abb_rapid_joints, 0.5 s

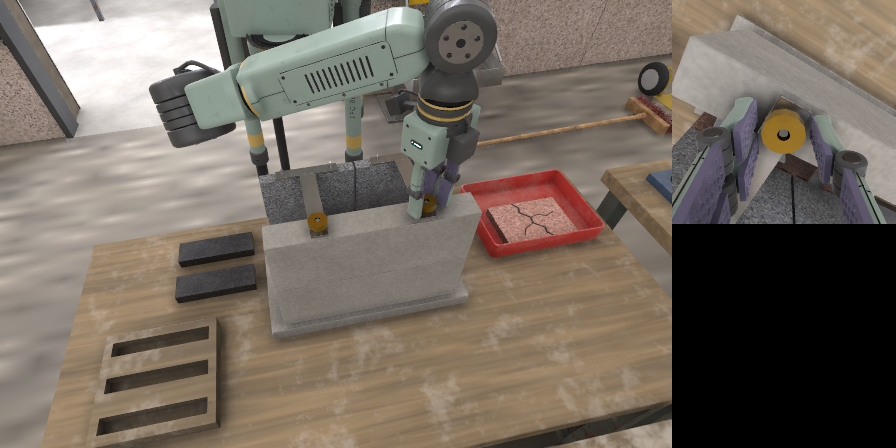R joints 16 111 -68 94 -66 109 -138, 603 274 285, 0 0 -100, 71 -70 0, 37. Torso joints 598. Base. Camera 1032 190 711, -66 -8 -75, -8 100 -4
MoveAbsJ [15.9,111.2,-67.6,94.5,-65.6,109.0,-138.2], vmax, fine, tool0;
g_MoveTo 37.0;
Set_torso [598.3];
Set_base [0.0,0.0,0.0];

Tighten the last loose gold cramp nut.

g_MoveTo 0.1;
Set_base [-0.1,-0.2,0.0];
